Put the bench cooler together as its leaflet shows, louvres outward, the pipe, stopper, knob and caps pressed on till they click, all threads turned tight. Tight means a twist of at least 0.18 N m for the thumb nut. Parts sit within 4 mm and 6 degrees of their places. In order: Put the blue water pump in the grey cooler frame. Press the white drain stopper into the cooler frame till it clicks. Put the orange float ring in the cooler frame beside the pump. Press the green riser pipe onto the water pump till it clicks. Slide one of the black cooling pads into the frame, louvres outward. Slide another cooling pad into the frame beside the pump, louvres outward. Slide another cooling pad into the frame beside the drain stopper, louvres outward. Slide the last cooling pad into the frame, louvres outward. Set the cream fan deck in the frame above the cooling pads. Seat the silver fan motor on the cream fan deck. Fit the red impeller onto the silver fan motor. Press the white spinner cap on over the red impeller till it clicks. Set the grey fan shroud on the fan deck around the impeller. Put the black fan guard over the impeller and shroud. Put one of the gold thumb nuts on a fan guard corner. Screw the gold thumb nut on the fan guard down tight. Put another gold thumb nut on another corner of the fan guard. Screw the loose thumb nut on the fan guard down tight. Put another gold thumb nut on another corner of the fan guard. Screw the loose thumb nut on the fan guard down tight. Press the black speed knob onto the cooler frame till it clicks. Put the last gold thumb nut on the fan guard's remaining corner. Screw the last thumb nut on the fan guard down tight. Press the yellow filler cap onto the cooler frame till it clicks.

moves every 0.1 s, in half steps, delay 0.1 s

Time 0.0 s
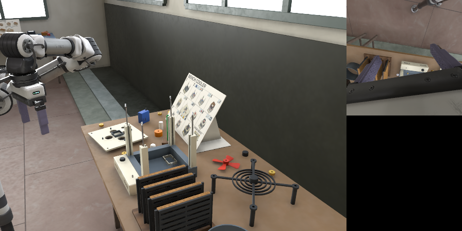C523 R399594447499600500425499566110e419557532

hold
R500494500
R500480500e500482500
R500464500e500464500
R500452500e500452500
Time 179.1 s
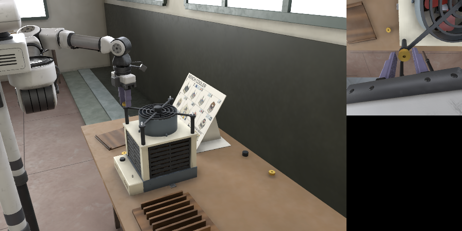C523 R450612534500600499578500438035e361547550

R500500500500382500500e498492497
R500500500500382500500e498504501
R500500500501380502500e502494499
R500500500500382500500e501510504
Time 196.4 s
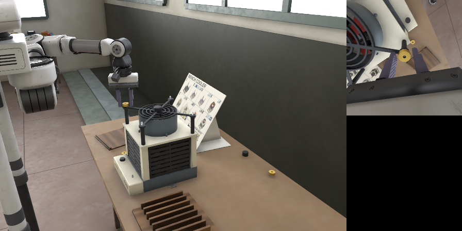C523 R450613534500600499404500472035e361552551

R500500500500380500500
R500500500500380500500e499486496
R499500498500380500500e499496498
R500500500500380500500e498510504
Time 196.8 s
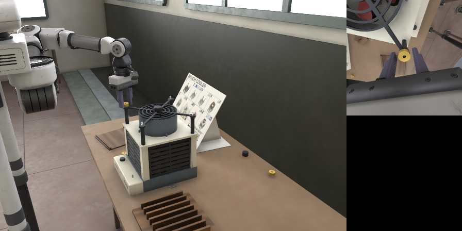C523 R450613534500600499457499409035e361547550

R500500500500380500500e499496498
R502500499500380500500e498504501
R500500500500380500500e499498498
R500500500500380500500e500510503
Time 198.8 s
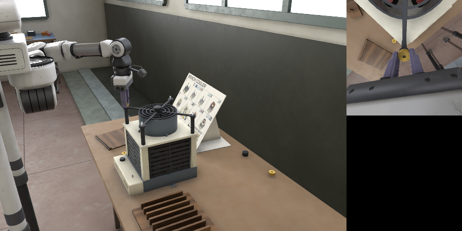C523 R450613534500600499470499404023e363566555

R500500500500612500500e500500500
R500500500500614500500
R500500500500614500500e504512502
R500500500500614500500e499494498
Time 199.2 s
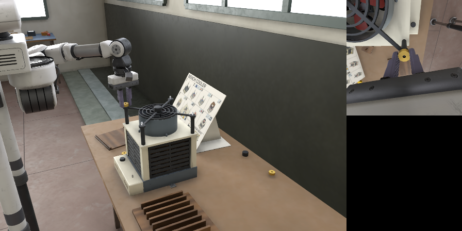C523 R450613534500600500411500455023e363568555

R500500500500614500500
R500500500500614500500e501504502
R500500500500614500500e499490498
R500500500500614500500
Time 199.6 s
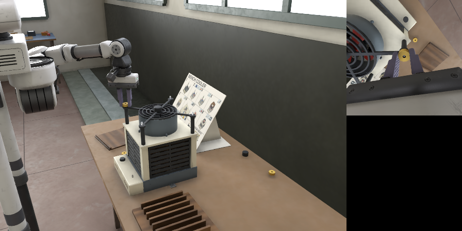C523 R450613534500600500406500533023e363567555

R500500500500606500500
R500500500498570501500
hold
hold
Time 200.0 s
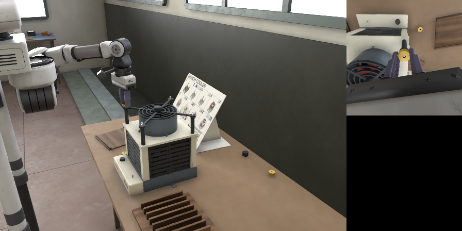C523 R450613534500600499440501580023e364569556

hold
R500500500500532500500e498482497
R500500500500558500500e495472497
R500500500502548499500
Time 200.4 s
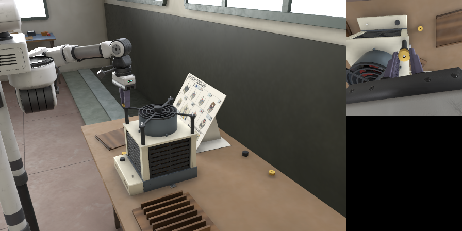C523 R450613534500600499451501587023e363566555

hold
hold
R500500500500504500500
R500500500500504500512
hold
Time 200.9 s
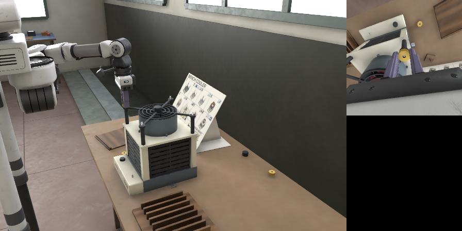C523 R450613534500600499464501593023e363566555

hold
hold
hold
hold
R500498500
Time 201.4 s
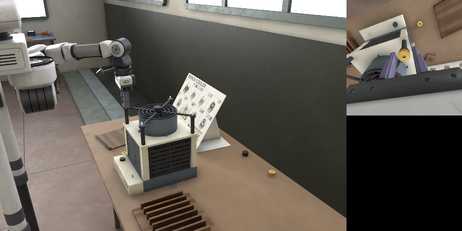C523 R450613534500600499465501594035e363566555

R500488500
R498476501
R493470508500496500500
R488472520500488500500
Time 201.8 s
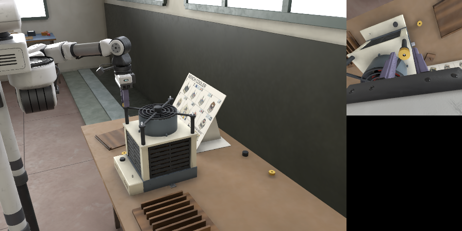C523 R450610534500600499465501594035e362564555

R480480539500478500500
R474490554500468500500
R473506562500460500500
R474522561500456500500
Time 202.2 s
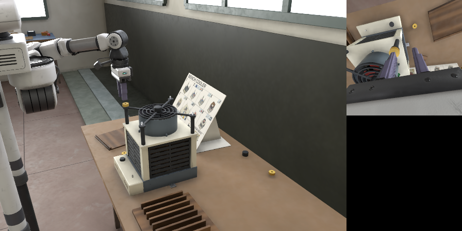C523 R445606543500600499449501586035e356563552

R480540549500452500500
R483556534500448500500
R488572517501442502500
R492584509501438502503
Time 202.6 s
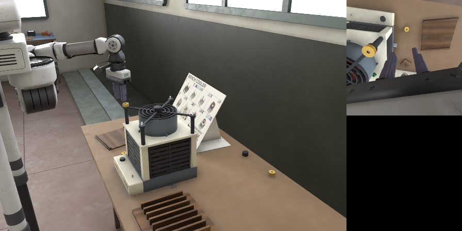C523 R441615552501600499422501563035e351567550

R495592504500434500500
R497598502500434500505
R497604502500440500500
R498610501500450500500
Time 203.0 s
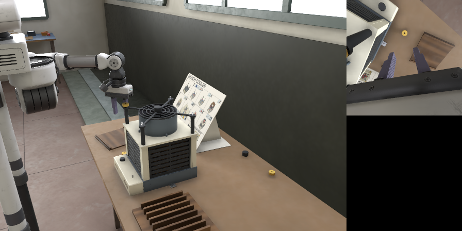C523 R440635552500600499402500521040e351575550

R498612501502470499500
R500610500502488499504
R500604500
R500592500500500500500
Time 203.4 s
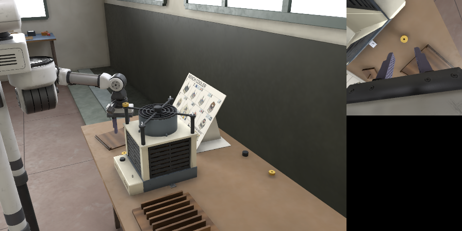C523 R441657553500600499400500503044e351586550

R500568500
R500542500
R498518501
hold
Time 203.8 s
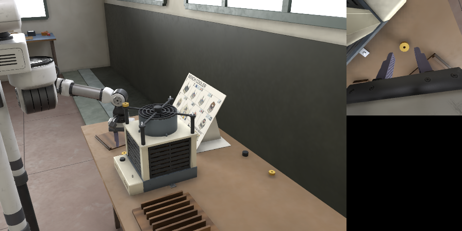C523 R441670552500600499400500503044e353591550

R500500500
hold
R502502499
R502510499
R502520499e500518497
